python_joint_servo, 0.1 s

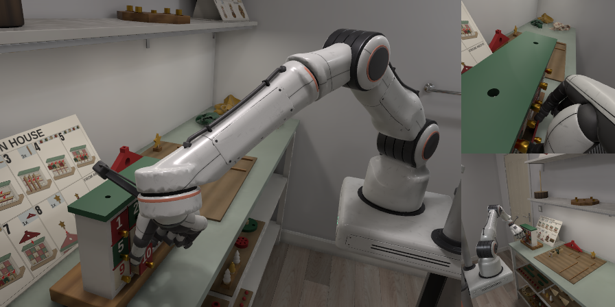R joints -56 49 70 -68 102 135, 558 427 958, 40 2 -92, -2 -100 -3, 25, tips 22 34 177, 22 98 178, 9 64 89, -14 61 79, -31 59 72. Torso joints 568. Base. Camera 232 948 1427, 27 -88 -38, -94 -32 7
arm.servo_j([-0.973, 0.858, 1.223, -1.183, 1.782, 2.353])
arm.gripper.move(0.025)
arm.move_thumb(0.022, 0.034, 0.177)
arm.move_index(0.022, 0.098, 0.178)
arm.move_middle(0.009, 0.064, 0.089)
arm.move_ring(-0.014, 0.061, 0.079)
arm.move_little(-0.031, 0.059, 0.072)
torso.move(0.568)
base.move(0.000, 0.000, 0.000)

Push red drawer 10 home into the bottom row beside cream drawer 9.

arm.servo_j([-0.972, 0.858, 1.224, -1.185, 1.775, 2.358])
arm.gripper.move(0.011)
arm.move_thumb(0.023, 0.048, 0.174)
arm.move_index(0.023, 0.083, 0.175)
arm.move_little(-0.030, 0.059, 0.072)
